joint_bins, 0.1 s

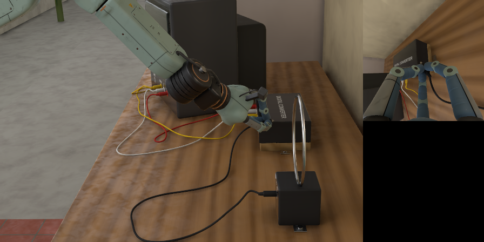R joints 34 50 82 -65 -31 -132, 661 -350 108, 83 -6 -55, -55 5 -83, 4, tips 0 -6 144, 11 4 145, -11 3 145. Torso joints 252. Base. Camera -199 -1199 569, 55 76 -35, 79 -60 -6

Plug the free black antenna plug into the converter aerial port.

127 127 132 131 122 120 0 128 128 128 128 128 128 128 128 128 128 128 128 128
